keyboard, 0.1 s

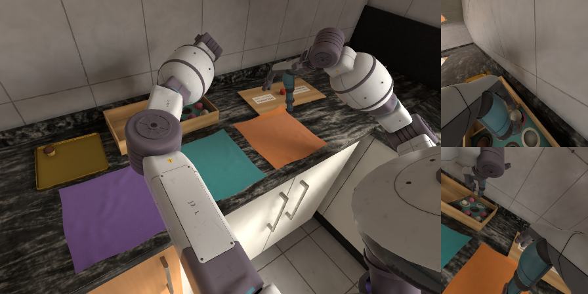R 247 491 792, 0 100 0, -47 0 88, 119, tips 21 -14 152, 30 130 154, 6 130 155. L -160 552 879, -10 94 32, 95 0 30, 14, tips 21 -34 153, 23 -83 154, 9 -54 89. Base. Camera 662, 5 70 72, 100 -7 0

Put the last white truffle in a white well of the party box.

L> d8 f9 w6 x3
